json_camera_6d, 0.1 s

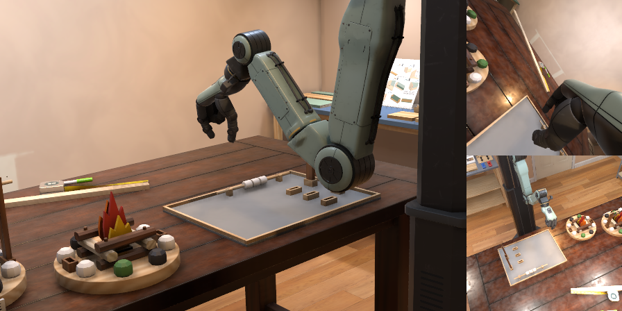R -31 -54 1611, 16 87 46, -79 -16 59, 27, tips 20 24 149, 20 88 150, 8 53 90, -14 48 80. Base. Camera 1504, -5 -97 -25
{"arm": {"position": [-0.031, -0.054, 1.611], "rotation": [-0.591, 0.456, -0.665, -0.791, -0.164, 0.590], "gripper": 0.027, "thumb": [0.020, 0.024, 0.149], "index": [0.020, 0.088, 0.150], "middle": [0.008, 0.053, 0.090], "ring": [-0.014, 0.048, 0.080]}, "base": [0.000, 0.000, 0.000]}

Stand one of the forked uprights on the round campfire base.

{"arm": {"position": [0.011, -0.064, 1.641], "rotation": [-0.621, 0.435, -0.652, -0.768, -0.170, 0.617], "gripper": 0.027, "thumb": [0.020, 0.025, 0.149], "index": [0.019, 0.087, 0.150], "middle": [0.008, 0.053, 0.090], "ring": [-0.014, 0.049, 0.080]}, "base": [0.000, 0.000, 0.000]}
